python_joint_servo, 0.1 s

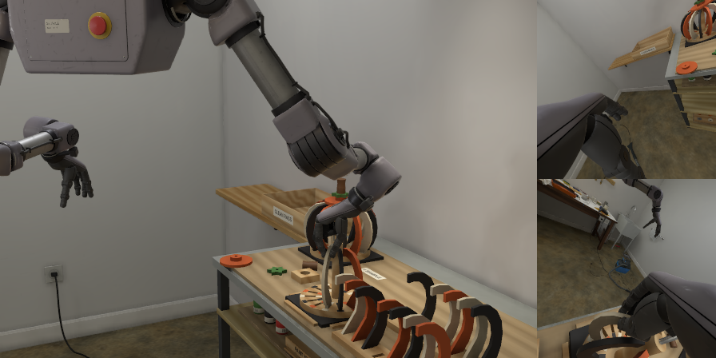R joints -3 34 82 76 -83 -95, 338 -384 183, -1 7 -100, 10 99 7, 2, tips 15 39 124, 21 55 126, 5 55 125, -12 43 55, -28 41 51. L joints -20 14 117 8 -59 7, 372 324 259, 0 0 -100, -100 0 0, 96, tips 15 12 123, 26 -105 124, 5 -106 125, -16 -106 122, -40 -102 103. Torso joints 789. Base. Camera -1172 -693 697, 93 28 -21, 29 -96 0
right.servo_j([-0.048, 0.595, 1.432, 1.327, -1.449, -1.656])
right.gripper.move(0.002)
right.move_thumb(0.015, 0.039, 0.124)
right.move_index(0.021, 0.055, 0.126)
right.move_middle(0.005, 0.055, 0.125)
right.move_ring(-0.012, 0.043, 0.055)
right.move_little(-0.028, 0.041, 0.051)
left.servo_j([-0.355, 0.237, 2.041, 0.148, -1.033, 0.124])
left.gripper.move(0.096)
left.move_thumb(0.015, 0.012, 0.123)
left.move_index(0.026, -0.105, 0.124)
left.move_middle(0.005, -0.106, 0.125)
left.move_ring(-0.016, -0.106, 0.122)
left.move_little(-0.040, -0.102, 0.103)
torso.move(0.789)
base.move(0.000, 0.000, 0.000)

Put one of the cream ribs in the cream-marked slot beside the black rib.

right.servo_j([-0.041, 0.586, 1.411, 1.319, -1.447, -1.671])
right.gripper.move(0.000)
right.move_thumb(0.020, 0.074, 0.106)
right.move_index(0.019, 0.034, 0.116)
right.move_middle(0.005, 0.039, 0.116)
right.move_ring(-0.012, 0.043, 0.056)
